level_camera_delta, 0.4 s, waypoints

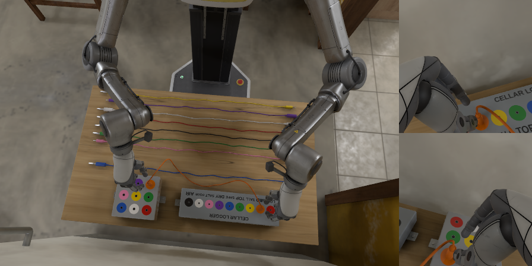R -193 908 135, 28 95 -8, -26 0 -96, 11, tips 15 32 133, 17 70 135, 7 49 69, -11 45 64. L 217 933 48, -29 96 -2, -7 0 100, 10, tips 16 -32 134, 17 -68 135, 7 -49 69, -11 -45 64. Base. Camera 1045, -1 95 31, 100 1 0

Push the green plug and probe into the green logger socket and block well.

R455455538506496531499t500499501i500500501m500498510r500498506 L534458537500504469499t500501500i500499500m500502509r500502506 B500500500
